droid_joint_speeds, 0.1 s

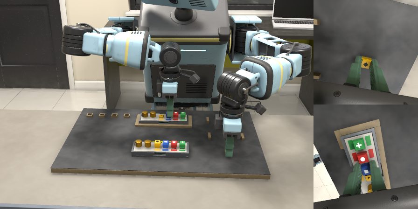R joints 137 22 -98 115 -78 82 3, 403 -42 57, 0 0 -100, 100 -2 0, 17. L joints 126 24 -95 75 95 -89 -41, 605 139 32, 0 0 -100, 100 -4 0, 17. Torso joints 348. Base. Camera 1578 -5 644, -90 -6 -43, -6 100 -1

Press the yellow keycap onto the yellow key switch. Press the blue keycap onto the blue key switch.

[-0.08, -0.01, -0.07, 0.04, -0.13, -0.07, 0.05, 0.92, 0.00, 0.00, 0.00, -0.01, 0.00, 0.00, -0.01, 0.91, -0.001, 0.000, 0.000, 0.00]
